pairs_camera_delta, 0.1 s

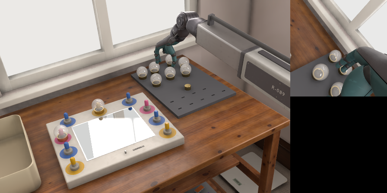R 88 -148 1429, 9 84 54, -76 -29 58, 64, tips 15 8 122, 24 87 123, 6 87 123, -9 31 78, -18 32 70. Base. Camera 1566, -10 -84 -54

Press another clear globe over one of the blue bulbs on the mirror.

position x=+42 y=-20 z=+31 rotation rx=+0.1 ry=+0.8 rz=+0.6 grip=+1 thumb thumb_x=+0 thumb_y=+0 thumb_z=+0 index index_x=+0 index_y=+0 index_z=+0 middle middle_x=-1 middle_y=+0 middle_z=+0 ring ring_x=+0 ring_y=+0 ring_z=-1 little little_x=+0 little_y=+0 little_z=+0 | base forward=+0 left=+0 turn_left=+0.0
